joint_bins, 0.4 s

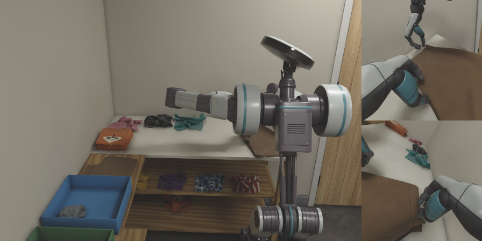R joints 84 19 -49 70 72 -71 -38, 863 10 867, 1 1 -100, 32 95 2, 12, tips 22 42 153, 30 75 155, 6 74 154. L joints 105 46 -99 129 34 -80 92, 607 79 872, 1 0 -100, -100 0 -1, 50, tips 21 -23 153, 30 -93 154, 6 -94 154. Torso joints 446. Base. Camera -1354 394 1815, 91 6 -41, 6 -100 0

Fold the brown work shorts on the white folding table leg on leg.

139 116 123 92 156 108 61 26 128 128 128 128 128 128 128 128 128 128 128 128 128 128 128 128 108 128 128 128 128 128 128 128 128 128 128 128 128 128
